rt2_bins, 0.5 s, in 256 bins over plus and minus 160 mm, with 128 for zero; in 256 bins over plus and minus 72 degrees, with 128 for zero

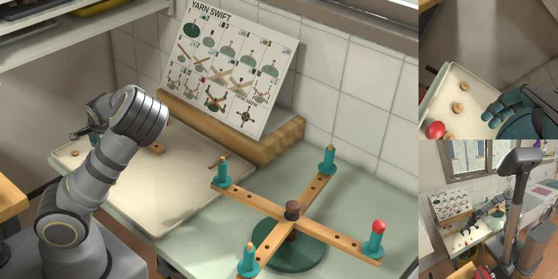R 318 277 109, 0 0 -100, 38 93 0, 39, tips 12 14 105, 17 65 106, 3 65 105. Base. Camera -265 -717 991, 57 56 -61, 70 -72 0

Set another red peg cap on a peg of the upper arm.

0 120 136 106 128 128 130 133 128 128 128 128 128 128 128 128 128 128 128 128
